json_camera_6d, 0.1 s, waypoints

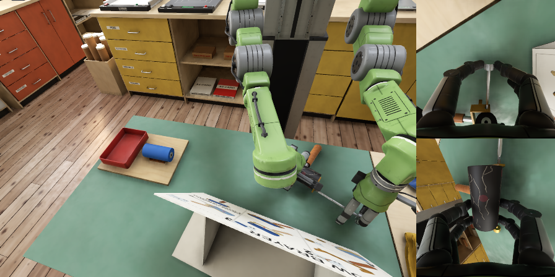R 251 88 626, 48 15 86, -47 88 11, 42, tips 18 -29 146, 18 29 146, -18 28 146, -18 -30 146. L 393 192 561, 8 67 73, -69 57 -45, 15, tips 18 21 146, 18 -9 146, -18 -64 146, -18 53 146. Base. Camera 603, -8 -68 -73
{"right": {"position": [0.251, 0.088, 0.626], "rotation": [0.739, 0.459, -0.494, -0.468, 0.876, 0.114], "gripper": 0.042, "thumb": [0.018, -0.029, 0.146], "index": [0.018, 0.029, 0.146], "middle": [-0.018, 0.028, 0.146], "ring": [-0.018, -0.030, 0.146]}, "left": {"position": [0.393, 0.192, 0.561], "rotation": [0.717, 0.475, -0.511, -0.693, 0.566, -0.446], "gripper": 0.015, "thumb": [0.018, 0.021, 0.146], "index": [0.018, -0.009, 0.146], "middle": [-0.018, -0.064, 0.146], "ring": [-0.018, 0.053, 0.146]}, "base": [0.000, 0.000, 0.000]}

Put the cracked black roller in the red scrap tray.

{"right": {"position": [0.249, 0.073, 0.612], "rotation": [0.745, 0.451, -0.492, -0.498, 0.866, 0.041], "gripper": 0.027, "thumb": [0.018, 0.001, 0.134], "index": [0.018, -0.012, 0.127], "middle": [-0.018, -0.013, 0.127], "ring": [-0.018, 0.011, 0.128]}, "left": {"position": [0.393, 0.191, 0.561], "rotation": [0.716, 0.474, -0.512, -0.693, 0.565, -0.447], "gripper": 0.000, "thumb": [0.018, -0.002, 0.136], "index": [0.018, 0.023, 0.126], "middle": [-0.018, -0.064, 0.146], "ring": [-0.018, 0.052, 0.146]}, "base": [0.000, 0.000, 0.000]}
